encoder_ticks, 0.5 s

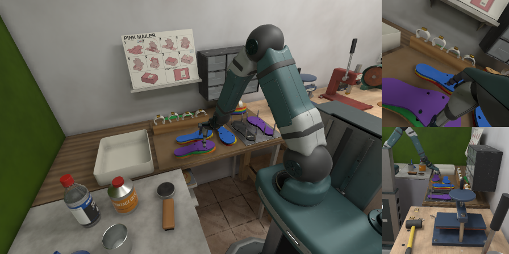R joints 78 30 127 -16 26, 194 -491 986, 27 -3 -96, -14 -99 0, 69, tips 15 -10 123, 15 104 124, 6 44 74. Torso joints 731. Base. Camera 448 267 1581, -21 -82 -54, -96 29 -6
2934,2384,3488,1869,2339,69,15,-10,123,15,104,124,6,44,74,731,0,0,2048

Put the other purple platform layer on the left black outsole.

2926,2467,3463,1811,2339,69,15,-10,123,15,104,124,6,44,74,731,0,0,2048
